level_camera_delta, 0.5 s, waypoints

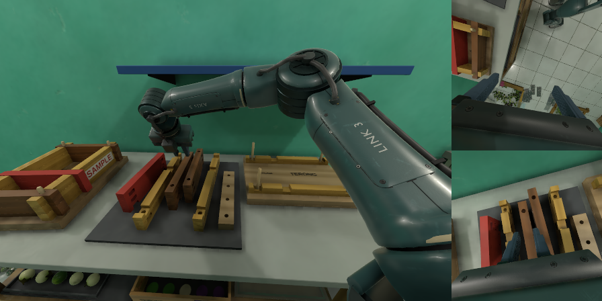R -149 258 471, 3 85 52, 100 0 -6, 27. L -534 83 86, 1 100 0, 6 0 -100, 110. Base. Camera 1239, 0 47 88, 100 0 0

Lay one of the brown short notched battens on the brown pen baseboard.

R498549500500501501500 L500500500 B500500500
